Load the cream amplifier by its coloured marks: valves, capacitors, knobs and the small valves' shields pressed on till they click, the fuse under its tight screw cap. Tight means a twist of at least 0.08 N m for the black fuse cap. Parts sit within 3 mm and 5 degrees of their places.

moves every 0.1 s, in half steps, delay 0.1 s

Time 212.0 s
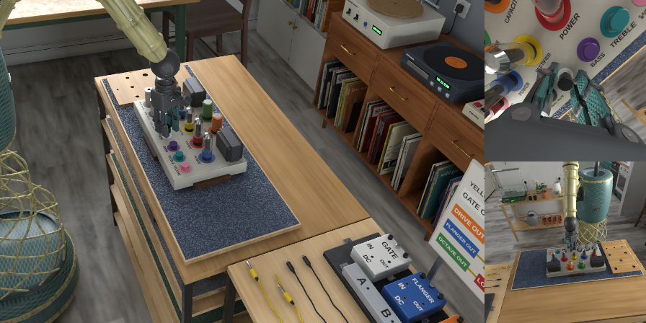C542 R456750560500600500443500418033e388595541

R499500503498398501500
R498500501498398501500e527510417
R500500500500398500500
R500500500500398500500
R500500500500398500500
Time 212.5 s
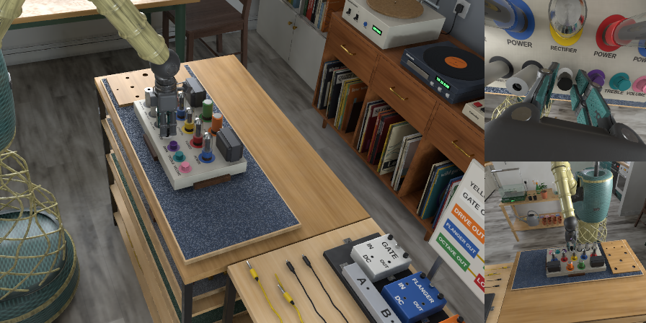C542 R456750560500600500537500407033e396597518

R499500503500398500500
R498500501500398500500
R500500500500398500500e528540415
R500500500500398500500
R498500501499398498500
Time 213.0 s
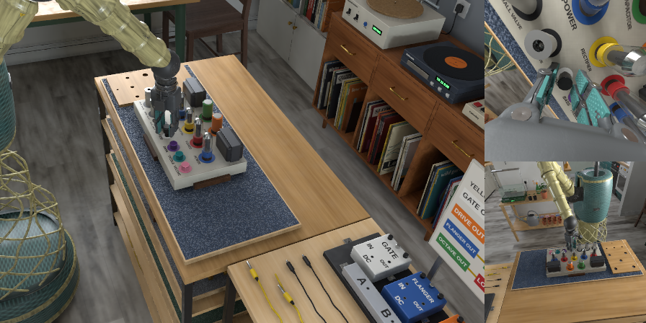C542 R456750560500600500598500481033e403606496

R499500503499398498500e526550426
R499500503500398500500
R500500500500398500500
R500500500500398500500
R499500503498396501500e523552448
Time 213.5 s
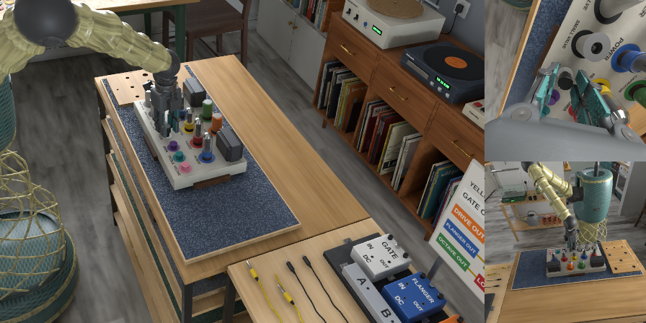C542 R456750559500600500570500572033e410619476

R499500503500396500500
R500502500500400500500
R500500500500408500500
R499498503500424500500e510534473
R498498501500456500500
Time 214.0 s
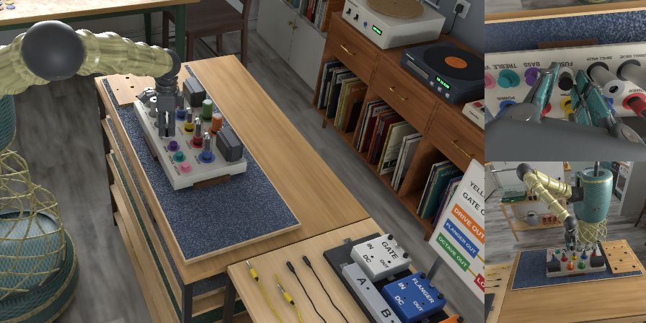C542 R456750560500600500484500599033e415632465

R497500499500486500500
hold
R499500503500500500485
hold
hold
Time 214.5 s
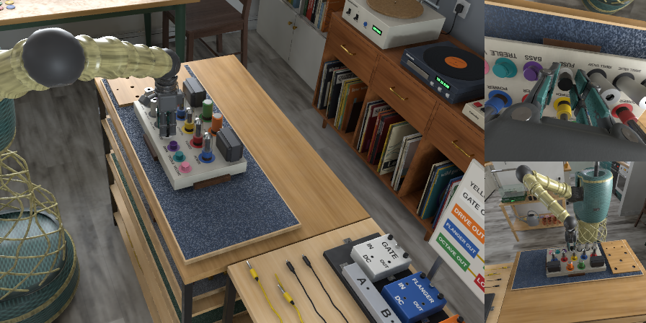C542 R456750560500600500471500596022e416634462

hold
hold
R500500500500500500495
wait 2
R500500500500534500500
R500500500500570500500
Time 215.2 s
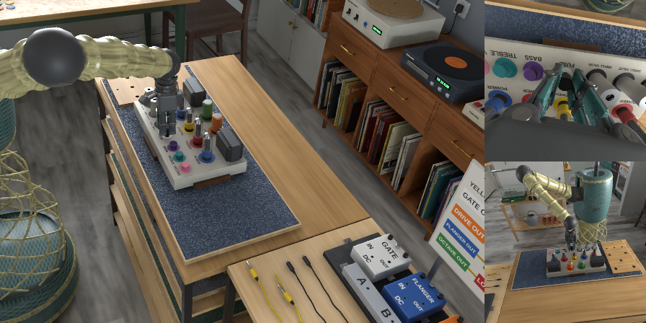C542 R456750560500600500471500596021e416634463

R500500500500590500500e488464527
R500500500500600500500
R500498500500604500500e484454541
R500498500500606500500
R500498500500604500500
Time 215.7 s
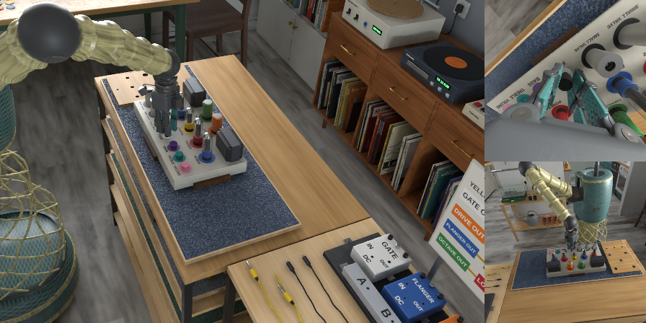C542 R456750560500600500553500585021e412624471

R500498500500604500500e477450558
R500498500500606500500
R500498500500606500500
R500498500500604500500e472452573
R500498500500604500500
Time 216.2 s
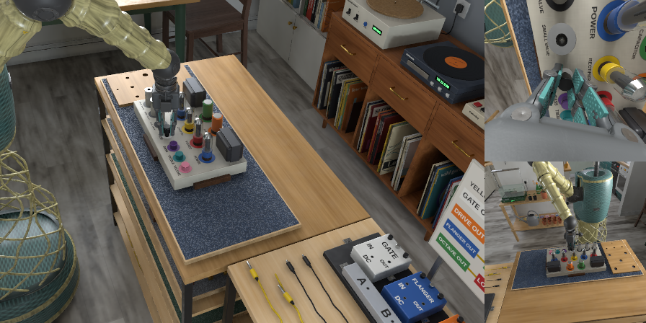C542 R456750560500600500600500500021e406610488

R499498498500604500500
R500498500500604500500e471462583
R500498500500604500500
R500498500500604500500
R500498500500604500500
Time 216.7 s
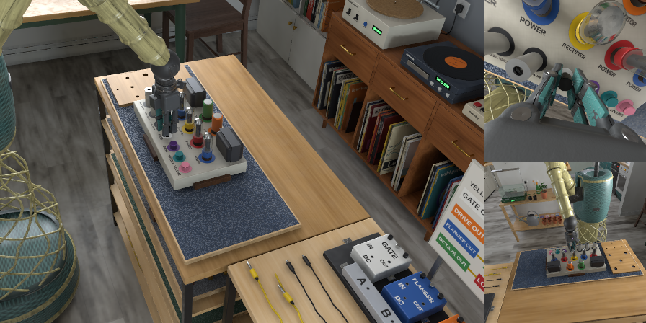C542 R456751560500600501553501415021e398599511

R500498500500604500500e472482581
R500498500500606500500
R500498500500604500500
R500496500500604500500
R500496500500604500500e475498578
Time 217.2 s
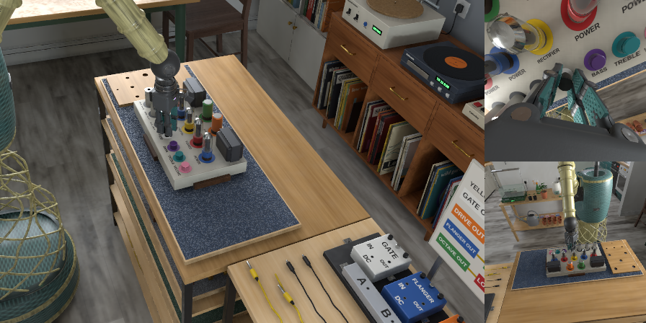C542 R456751560500600500456500410021e391595534

R500496500500604500500
R500496500500604500500
R500496500499604498500
R500496500499602498500
R500496500500592500500
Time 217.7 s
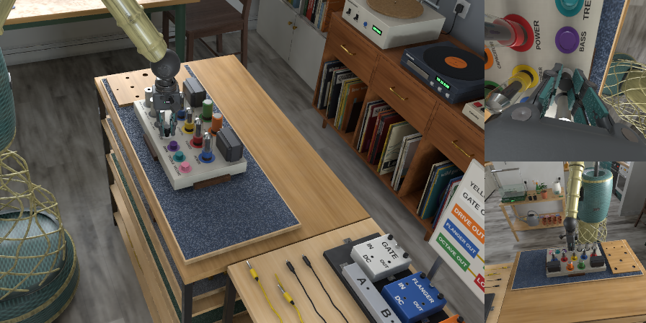C542 R456751560500600500401500489021e384596556

R500496500500576500512e479516564
R500496500497544499500
R500496500497514499500
R500500500500502500500
hold
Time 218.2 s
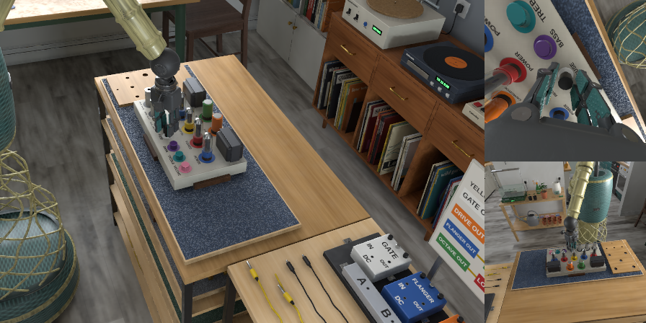C542 R456750560500600500411500545033e380600571

hold
hold
hold
hold
R500500500500468500500
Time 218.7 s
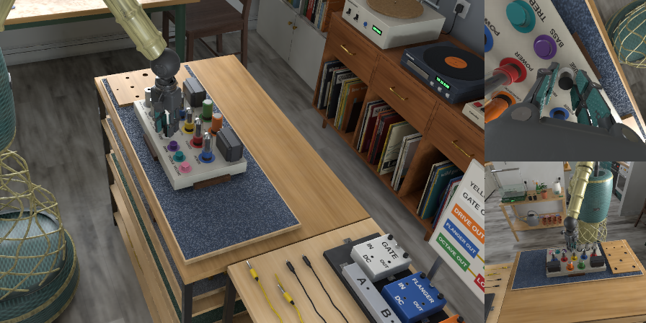C542 R456750560500600500411500545033e380600570

R498500501500432500500
R499500498500414500500e521480425
R500500500498404501500
R501500502498400501500
R501498502500400500500e524490414
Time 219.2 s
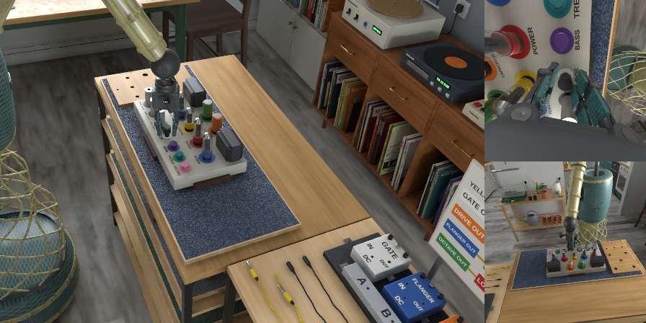C542 R456750559500600500401500484033e384596556

R500498500500400500500
R499500498500400500500
R498500501500400500500
R499500503500398500500
R500500500500398500500e527510415
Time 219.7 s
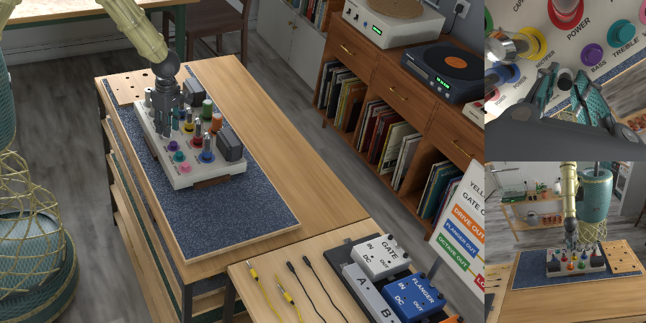C542 R456750560500600500458500409033e391595534

R499500498500400500500
R498500501500400500500
R499500503499400498500e527522417
R500500500497400499500
R500500500498400501500
